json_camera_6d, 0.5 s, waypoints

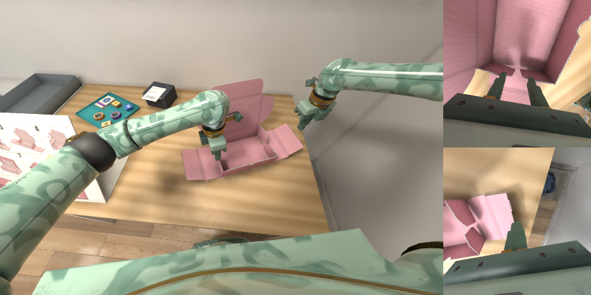R 312 -82 577, -1 55 83, 96 -24 17, 0. L -22 14 538, 1 55 84, 29 80 -52, 45. Base. Head -6 57. Camera 530, 0 -55 -83
{"right": {"position": [0.312, -0.082, 0.577], "rotation": [-0.294, -0.799, 0.525, 0.956, -0.242, 0.168], "gripper": 0.000}, "left": {"position": [-0.022, 0.014, 0.538], "rotation": [0.958, -0.243, 0.151, 0.286, 0.802, -0.524], "gripper": 0.045}, "base": [0.000, 0.000, 0.000], "head": [-0.113, 0.987]}

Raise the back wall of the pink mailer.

{"right": {"position": [0.344, -0.068, 0.622], "rotation": [-0.294, -0.800, 0.522, 0.956, -0.241, 0.170], "gripper": 0.000}, "left": {"position": [-0.023, 0.018, 0.546], "rotation": [0.957, -0.239, 0.161, 0.289, 0.797, -0.531], "gripper": 0.046}, "base": [0.000, 0.000, -0.001], "head": [-0.113, 0.987]}
